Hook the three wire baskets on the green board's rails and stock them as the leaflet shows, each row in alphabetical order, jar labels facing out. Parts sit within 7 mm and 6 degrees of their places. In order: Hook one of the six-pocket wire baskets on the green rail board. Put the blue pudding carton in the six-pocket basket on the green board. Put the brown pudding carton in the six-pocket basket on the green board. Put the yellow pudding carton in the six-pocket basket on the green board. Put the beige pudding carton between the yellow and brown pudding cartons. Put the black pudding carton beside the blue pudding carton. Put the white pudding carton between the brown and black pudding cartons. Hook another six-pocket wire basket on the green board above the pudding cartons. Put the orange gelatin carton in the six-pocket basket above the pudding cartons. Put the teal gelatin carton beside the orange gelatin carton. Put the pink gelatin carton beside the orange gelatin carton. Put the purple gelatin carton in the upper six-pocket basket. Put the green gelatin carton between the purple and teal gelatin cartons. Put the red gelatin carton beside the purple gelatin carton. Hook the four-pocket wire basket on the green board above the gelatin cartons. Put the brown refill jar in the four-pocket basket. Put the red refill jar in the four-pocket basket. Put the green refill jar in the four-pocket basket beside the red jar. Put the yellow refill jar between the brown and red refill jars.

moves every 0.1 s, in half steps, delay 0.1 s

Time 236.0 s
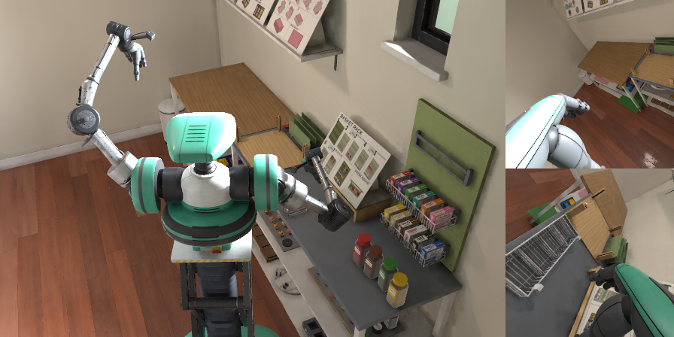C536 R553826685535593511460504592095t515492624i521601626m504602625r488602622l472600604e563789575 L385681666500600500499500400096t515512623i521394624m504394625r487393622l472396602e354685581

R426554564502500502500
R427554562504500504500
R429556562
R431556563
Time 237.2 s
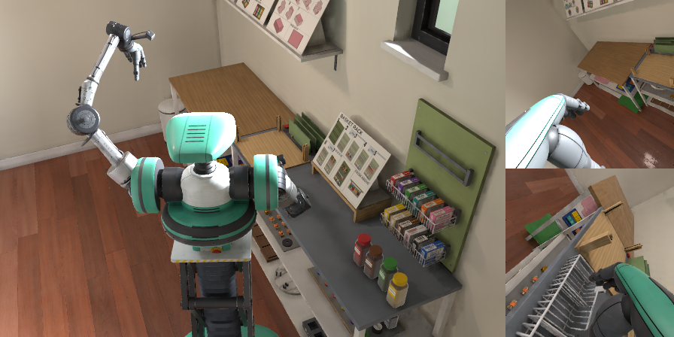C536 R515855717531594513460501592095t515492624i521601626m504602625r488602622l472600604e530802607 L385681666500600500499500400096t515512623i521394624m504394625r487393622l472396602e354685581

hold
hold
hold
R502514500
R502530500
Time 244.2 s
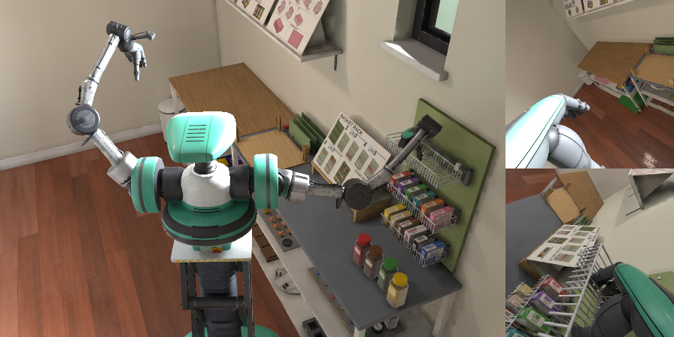C536 R640750617530594514461499592072t515508625i521595627m504594626r488589622l472593608e578754564 L385681666500600500499500400096t515512623i521394624m504394625r487393622l472396602e353684581

hold
hold
hold
hold
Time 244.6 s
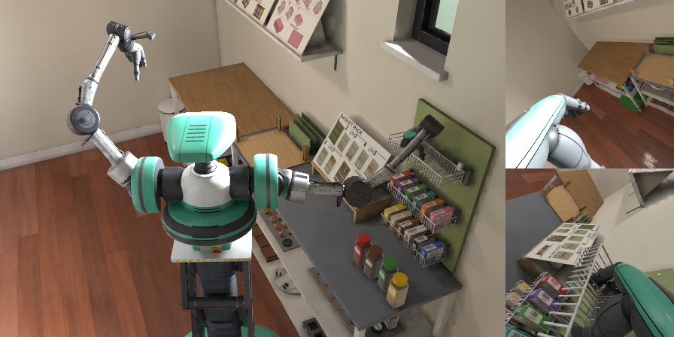C536 R642750618531594514461499592072t515508625i521595627m504594626r488589622l472593608e578753565 L385681666500600500499500400096t515512623i521394624m504394625r487393622l472396602e353684581

R506502501501500494500
R514504502503500488500
R518504502504502486500
R518504504503500488500
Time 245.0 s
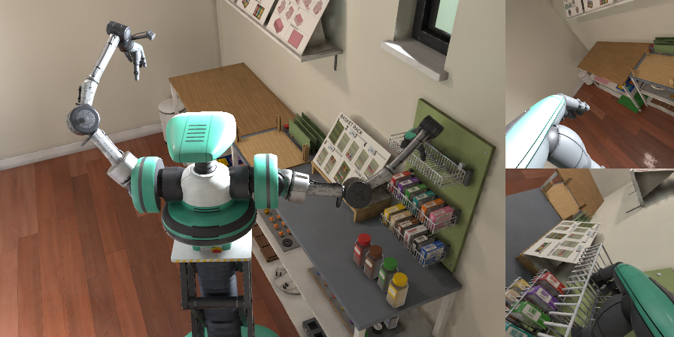C536 R643751618535593515461500592072t515508625i521595627m504594626r488589622l472593608e578754564 L385681666500600500499500400096t515512623i521394624m504394625r487393622l472396602e353684581

R514502504
R510502503500500498500
R506500503
R502498502
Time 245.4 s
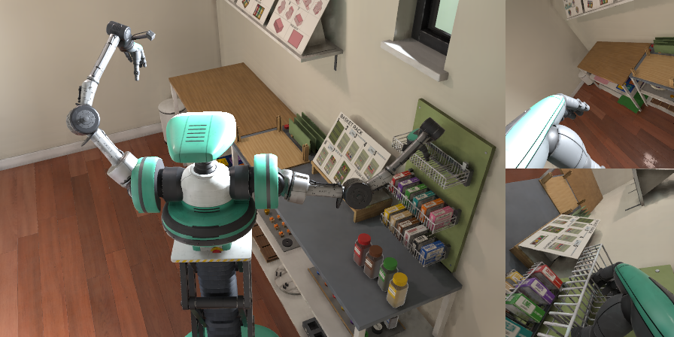C536 R647752619539591516462500592072t515508625i521595627m504594626r488589622l472593608e578754564 L385681666500600500499500400096t515512623i521394624m504394625r487393622l472396602e353684581

hold
hold
hold
hold
R498504500
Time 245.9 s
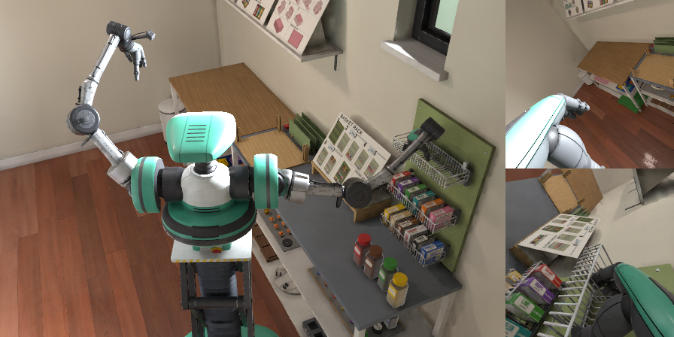C536 R647752619539591516462500592072t515508625i521595627m504594626r488589622l472593608e578754564 L385681666500600500499500400096t515512623i521394624m504394625r487393622l472396602e353684581

R498510500502500500500
R498512500
R500514500
R500516500
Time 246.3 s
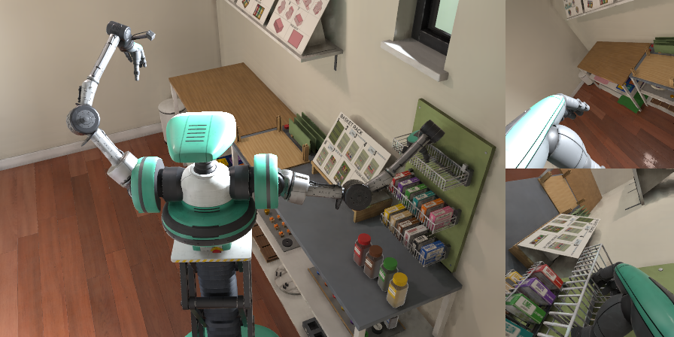C536 R647755619539590517462499592072t515508625i521595627m504594626r488589622l472593608e578756564 L385681666500600500499500400096t515512623i521394624m504394625r487393622l472396602e353684581

R498516500
R498512500
R498510498e499504490
hold
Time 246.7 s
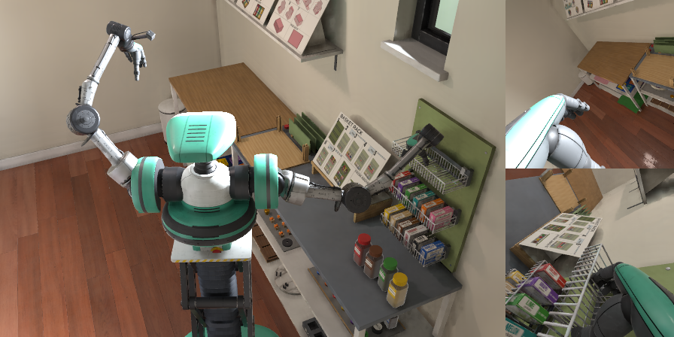C536 R647758619539590517462499592072t515508625i521595627m504594626r488589622l472593608e577758563 L385681666500600500499500400096t515512623i521394624m504394625r487393622l472396602e353684581

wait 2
R500500500t500526497i500490502m499486499
Rt500509500i500497501m500495500
Rt500499500i500500501m500501500r500501500
Rt500499500i500499500m500501500r500502500l500501499
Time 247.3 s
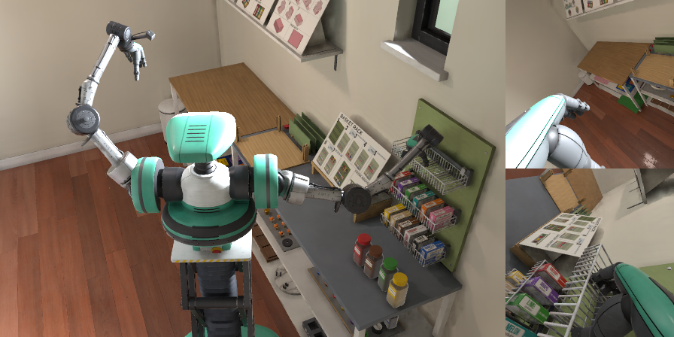C536 R647759619539590517462499592074t515507625i521597627m504594626r488589622l472593608e577758562 L385681666500600500499500400096t515512623i521394624m504394625r487393622l472396602e354685581

Rt500499500i500499500m500502500r500503500l500502499
R500502498t500499500i501500500m500503500r500504500l500503499
Rt500496499i500503499m500506500r500506500l500506498
Rt500485498i500506498m500509499r500511500l500508496
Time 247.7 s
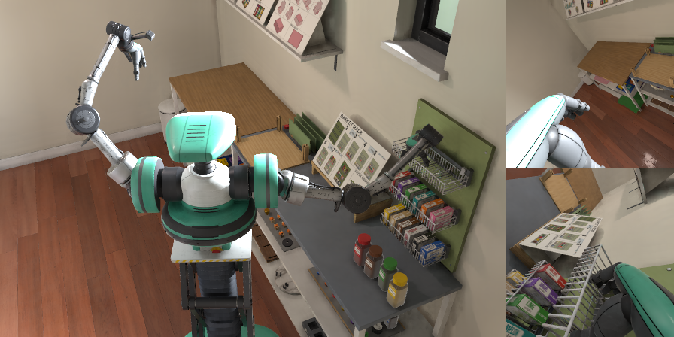C536 R647758620539590517462499592080t515503625i521598626m504597626r487592622l472595607e577758562 L385681666500600500499500400096t515512623i521394624m504394625r487393622l472396602e354685581

Ri500507498m500508500
Rt500492500i501508498m500504500
Ri501507498m500499500r500502500
Ri500502500m500497500
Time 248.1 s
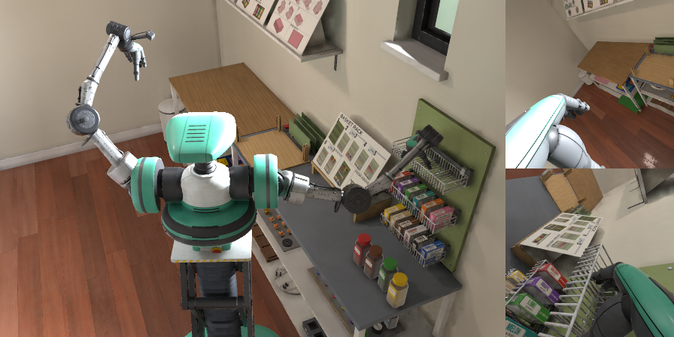C536 R647759619539590517462499592096t515489623i521605624m504606626r487603622l473601604e577758562 L385681666500600500499500400096t515512623i521394624m504394625r487393622l472396602e354685581

R500496500i500498501l499501499
R500484500t500501500
R498470502
R498456502
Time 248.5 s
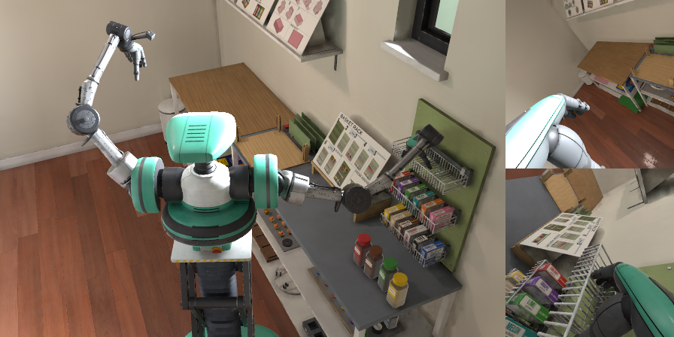C536 R647758619539590517462499592096t515490624i521606624m504603626r487604622l472600605e577757562 L385681666500600500499500400096t515512623i521394624m504394625r487393622l472396602e354685581

R498446502
R490448497i500499500
R479456492i500498501
R462470484i500498501
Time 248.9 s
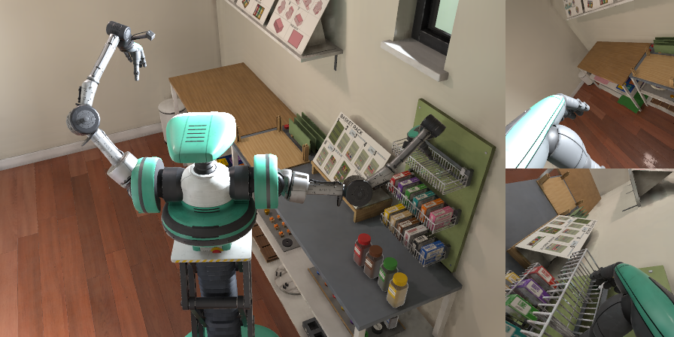C536 R646748619539590517462499592096t515491624i521605624m504603626r487604622l472599605e578752565 L385681666500600500499500400096t515512623i521394624m504394625r487393622l472396602e354685581

R446478476500502500500
R437486471500510502500
R439488473500516504500
R460494483
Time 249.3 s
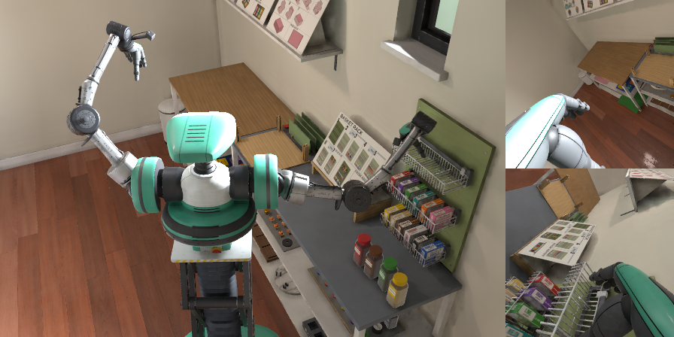C536 R636742614540590516465499594096t515491624i521602625m504603626r487604622l472599605e577758562 L385681666500600500499500400096t515512623i521394624m504394625r487393622l472396602e354685581

R484498496498504502500
hold
hold
hold
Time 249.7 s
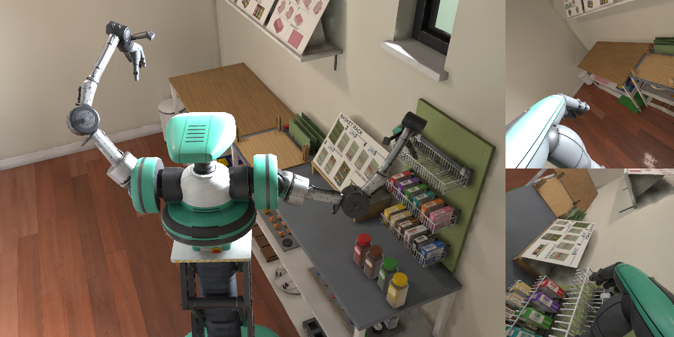C536 R631742612540591513470500595096t515491624i521602626m504603626r487604622l472599605e577761561 L385681666500600500499500400096t515512623i521394624m504394625r487393622l472396602e354685581

hold
R472500485502510502500t500508501i500497500m500495500r500495500l500495502e494516481
R447506474502522504500i500491500m500489500r500489500e483534454
R439528465499530506500r500495500e473546437
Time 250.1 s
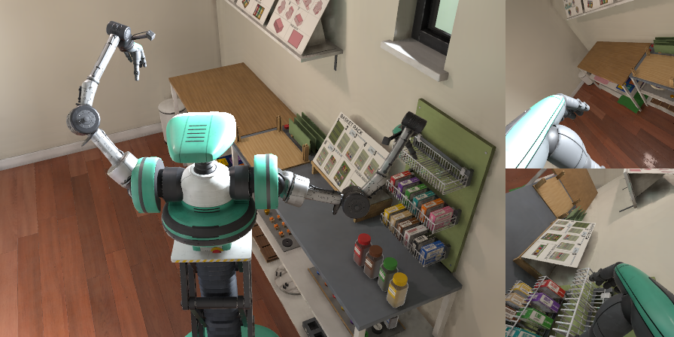C536 R629742611539591512472499596093t515493624i521600626m504602626r487603622l472597606e576762560 L385681666500600500499500400096t515512623i521394624m504394625r487393622l472396602e354685581

R444550464499534506500t500504500i500498499m500496500r500495500e461548419
R452570464499536506500i500500499m500499500e450546408
R463582468499536508500t500503500m500499500e443550419
R473592471501536508500t500509501i500496501m500496500e440556443
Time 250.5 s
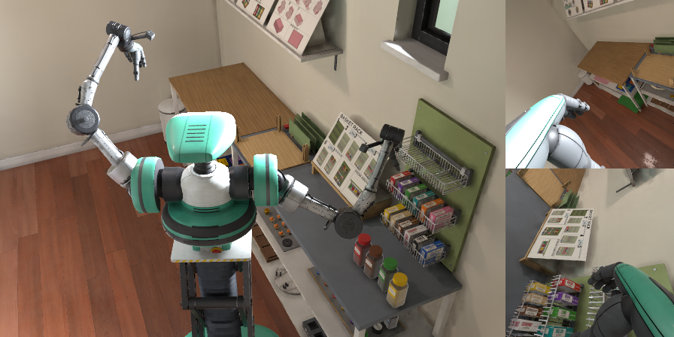C536 R617752604538592502496499600078t515501625i521594626m504593626r487594622l473591609e568772543 L385681666500600500499500400096t515512623i521394624m504394625r487393622l472396602e354684581

R479594475501536508500t500501500i500499500m500499500
R482596478501536508500t500498500
R486594478501536506500i500501499
R490594479501536506500m500501500
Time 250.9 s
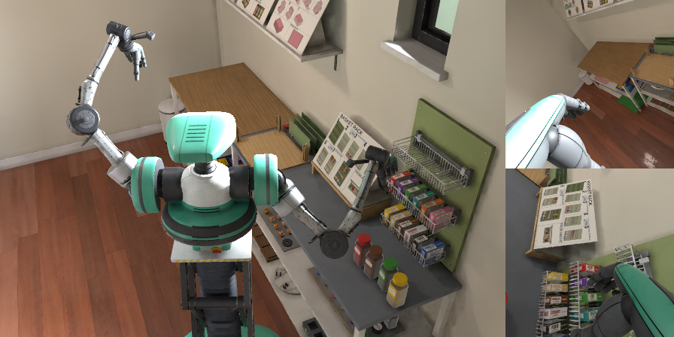C536 R612772598532595493523499597073t515504625i521591626m504591626r487593622l473591609e555784533 L385681666500600500499500400096t515512623i521394624m504394625r487393622l472396602e353684581

R492596479501536506500i500501500
R494598479501536506500
R494598479502536504500
R496596479504536504500
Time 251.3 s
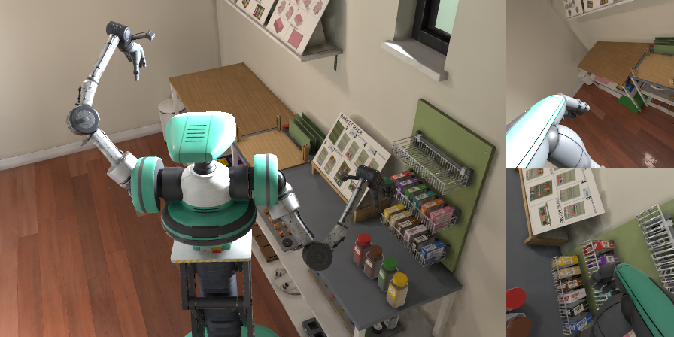C536 R610793593525596486549500587076t515502625i521593625m504592626r487593622l473591609e541793528 L385681666500600500499500400096t515512623i521394624m504394625r487393622l472396602e353684581

R496596481504536504500
R496596481504536504500
R494596479504536504500
R494594479504536504500e447524510
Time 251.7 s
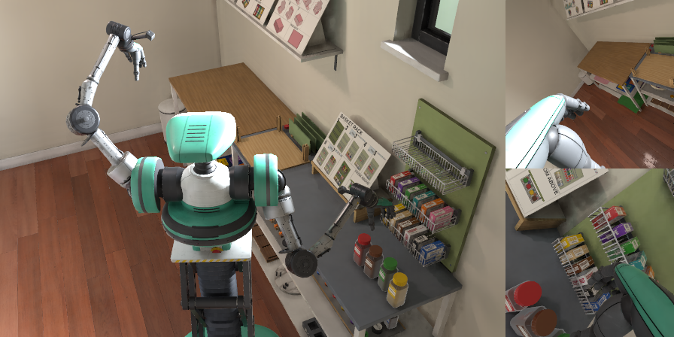C536 R609814589517597483571500571076t515502625i521593625m504592626r487593622l473591609e527800528 L385681666500600500499500400096t515512623i521394624m504394625r487393622l472396602e353684581

R496588481504532502500
R498570484502522500500
R497552488502514500500
R499528494
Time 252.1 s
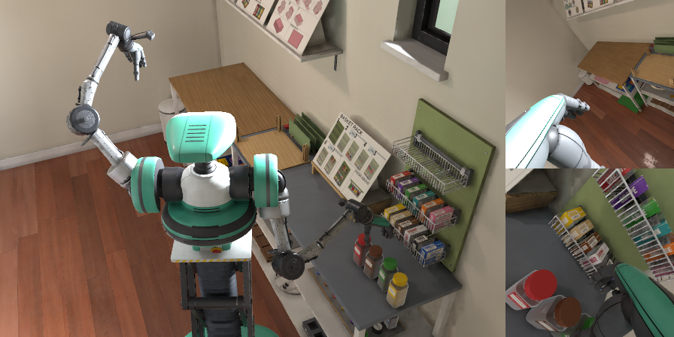C536 R607832585510598483585501553076t515502625i521593625m504592626r487593622l473591609e517805531 L385681666500600500499500400096t515512623i521394624m504394625r487393622l472396602e353684581

hold
R500500500
hold
R500502500
R500516500
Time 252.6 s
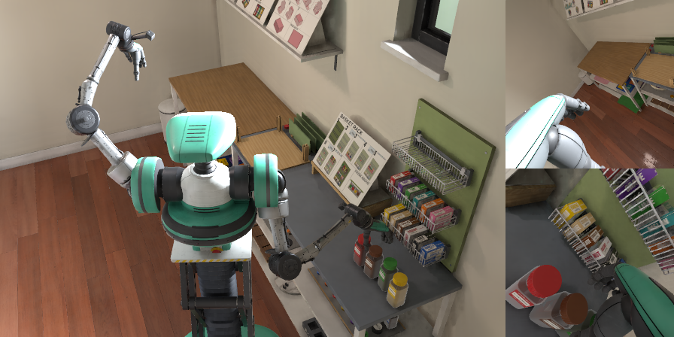C536 R607836585510598483586500551076t515502625i521593625m504592626r487593622l473591609e515806531 L385681666500600500499500400096t515512623i521394624m504394625r487393622l472396602e353684581

R500534500
R500546500
R500550502
R500550502
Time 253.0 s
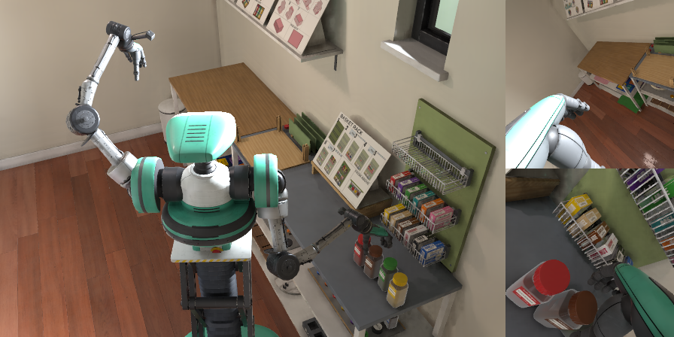C536 R607844585509598483586501551076t515502625i521593625m504592626r487593622l473591609e514807532 L385681666500600500499500400096t515512623i521394624m504394625r487393622l472396602e353684581

R500546500500502500500
R500538500
R500528500
R500514500
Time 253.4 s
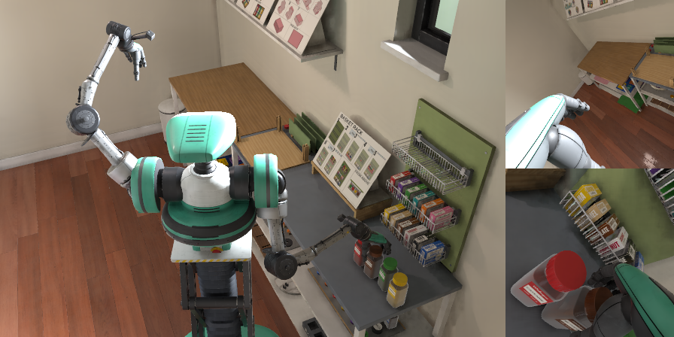C536 R607853585509598483587501550076t515502625i521593625m504592626r487593622l473591609e512808534 L385681666500600500499500400096t515512623i521394624m504394625r487393622l472396602e353684581

R500504500
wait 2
Ri500498500m500497500r500498500l499497501
Rt500502500i500496500m500495500r500495500l499495501
Ri500496500l500496500
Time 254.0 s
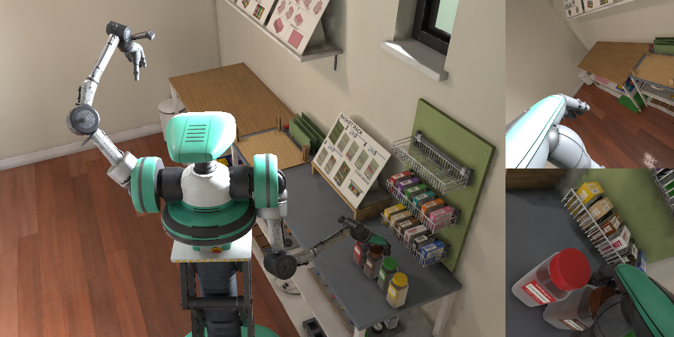C536 R607854585509598483587501550075t515502625i521592625m504592626r487593622l473589609e511808534 L385681666500600500499500400096t515512623i521394624m504394625r487393622l472396602e353684581

Rt500503500i500495500m500495500r500495500l500500499
Ri500495500m500495500r500495500l499503498
Rt500502500i500495500m500495500r500495500l499504498
Rt500503500i500495500m500495500r500495500l499508498
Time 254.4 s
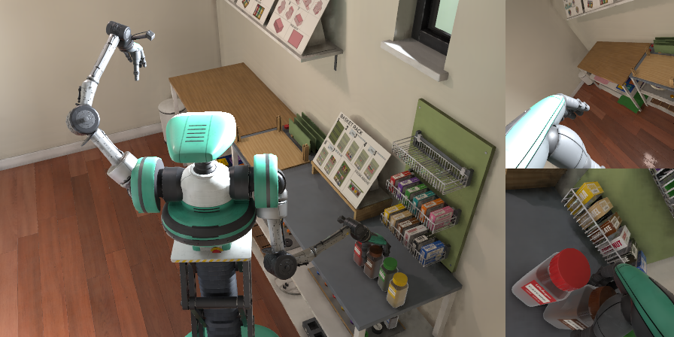C536 R607854585509598483587501550066t515504625i521586625m504585626r488586622l474582611e511808534 L385681666500600500499500400096t515512623i521394624m504394625r487393622l472396602e353684581

Ri500495500m500495500r500495500
Rt500503500i500495500m500499500r500495500
Rt500503500i500495500m500501500r500495500
Ri500500499r500495500
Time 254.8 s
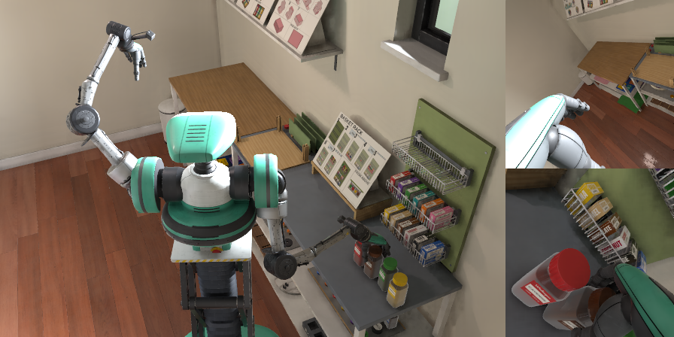C536 R607854585509598483587500550058t515507625i521580625m504580626r488580622l473590609e511808534 L385681666500600500499500400096t515512623i521394624m504394625r487393622l472396602e353684581

Rt500503500i500501500r500495500
Rr500500499
Rt500504499i500496500m500498499r500499500
Rt500516498i500490499m500495499r500498500
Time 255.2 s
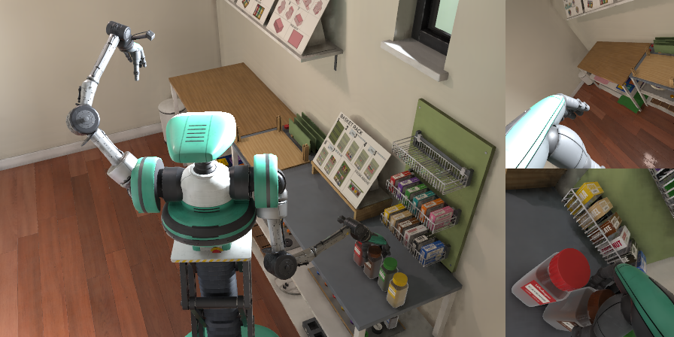C536 R607854585509598483587501550057t516509625i521580625m504582626r487577622l472590609e511808534 L385681666500600500499500400096t515512623i521394624m504394625r487393622l472396602e353684581

Rt501526496i500485498m500492499l500499500
Rt501527496i500485498m500493499r500495499
Rt502529495i499481497m500491499l500499500
R500496500m500491498l500498501
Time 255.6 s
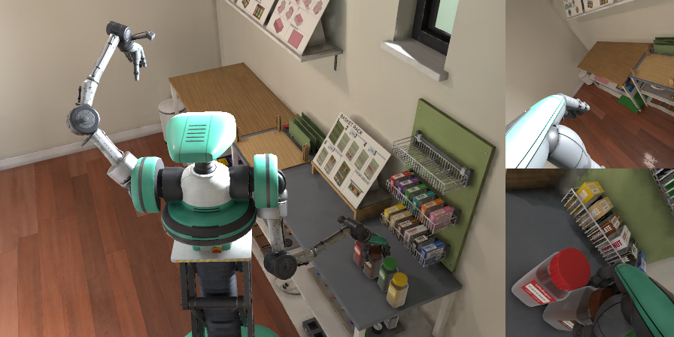C536 R607854585509598483587501550051t516513624i521578625m504579625r487578622l473589609e511808534 L385681666500600500499500400096t515512623i521394624m504394625r487393622l472396602e353684581

R500480500t501529494r501495499
R502460500
R504434498l500501500
R508414497500502500500
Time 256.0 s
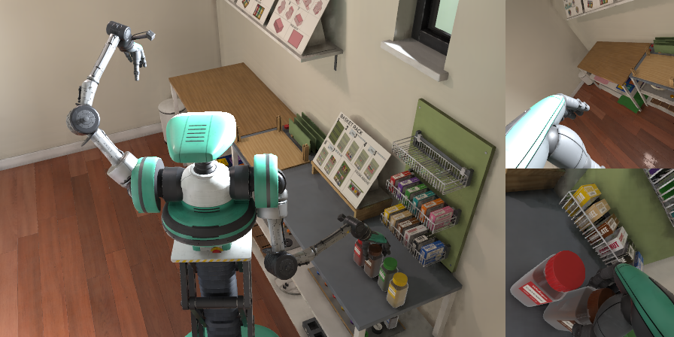C536 R608850585509598483587501550050t516512625i521577626m504577625r487577622l472587610e512808534 L385681666500600500499500400096t515512623i521394624m504394625r487393622l472396602e353684581

R513398495
R515392492500504500500
R515390490
R517390492500504500500
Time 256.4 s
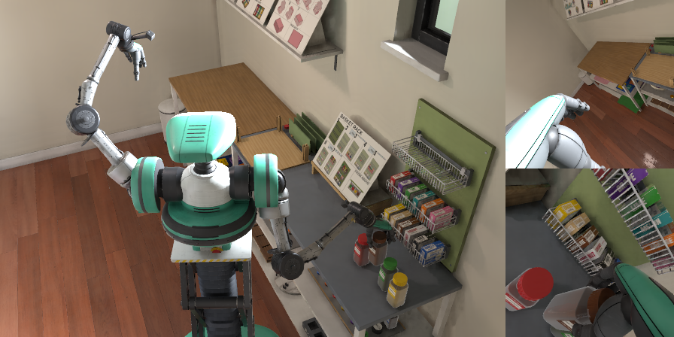C536 R610830584509598483587500548050t516512625i521578626m504577625r488577622l472588610e519805532 L385681666500600500499500400096t515512623i521394624m504394625r487393622l472396602e353684581

R517388492
R515388492500502500500
R515390490498504500500
R517390490
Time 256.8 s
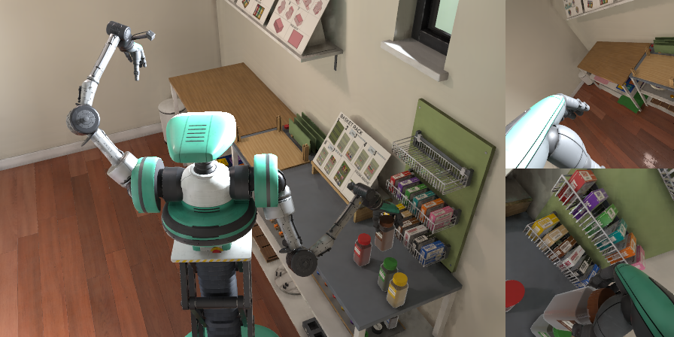C536 R613807581509598483588500547050t516512625i521578626m504577625r488577622l472588610e531801532 L385681666500600500499500400096t515512623i521394624m504394625r487393622l472396602e353684581

R517390490500504500500e574460508
R517390492e573454510
R517390490500502500500e572440502
R517388490500502500500e566420483
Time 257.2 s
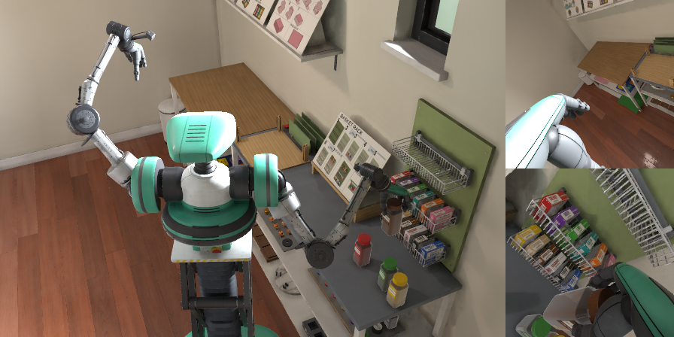C536 R617784579508598482590500544050t516512625i521578626m504577625r488577622l472588610e547793534 L385681666500600500499500400096t515512623i521394624m504394625r487393622l472396602e353684581

R517390492500504500500t499529494e562412485
R521390494e560422507
R525392497498504498500e558430525
R530394497498504498500e553420526
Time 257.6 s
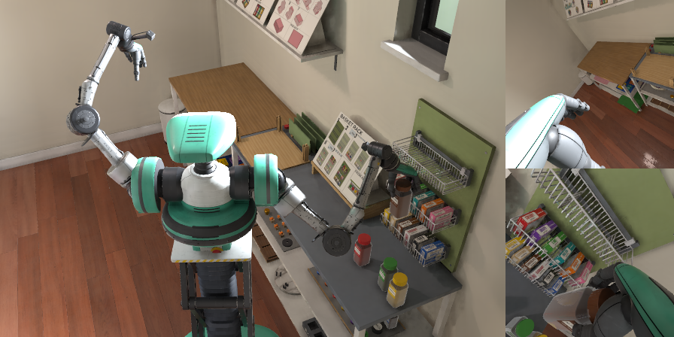C536 R621761577508598482590500543050t516512625i521577626m504577625r488577622l472588610e561776533 L385681666500600500499500400096t515512623i521394624m504394625r487393622l472396602e353684581

R538396500e544412519
R546398505500502500500e540408525
R555406510500504498500e538416542
R565416515e537428566
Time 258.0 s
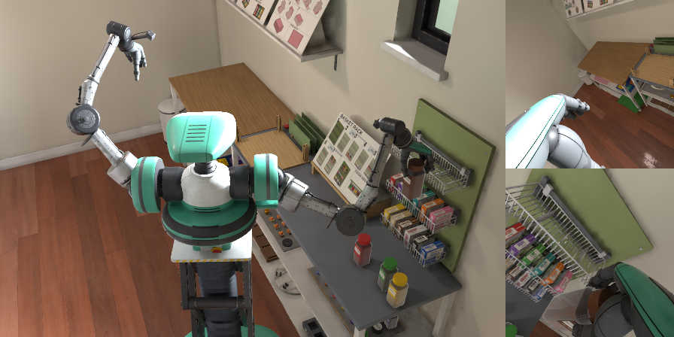C536 R629739577507598482591501541050t516512625i521577626m504577625r488577622l472588610e571758539 L385681666500600500499500400096t515512623i521394624m504394625r487393622l472396602e354684581

R578436523498504498500e534444590
R585456530e527452602
R587480534e517460597
R583492533e507460581
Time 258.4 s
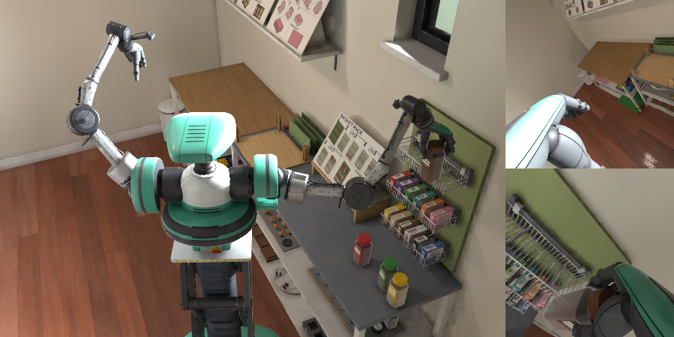C536 R645725581506598482592501539050t516512625i521577626m504577625r488577622l472588610e578744557 L385681666500600500499500400096t515512623i521394624m504394625r487393622l472396602e353685581

R568500526
R548498517
R526496505
R508496499
